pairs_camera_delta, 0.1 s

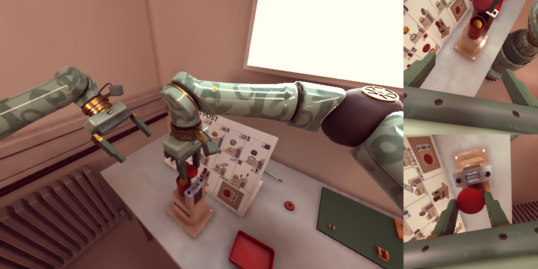R -33 96 416, 0 81 58, -63 46 -63, 44. L -195 29 442, 61 74 28, -32 56 -76, 110. Base. Camera 545, 0 -81 -59

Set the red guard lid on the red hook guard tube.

R: position x=-19 y=+12 z=+13 rotation rx=+0.4 ry=-0.2 rz=+0.3 grip=-4 | L: position x=+0 y=+0 z=+0 | base forward=+0 left=+0 turn_left=+0.0
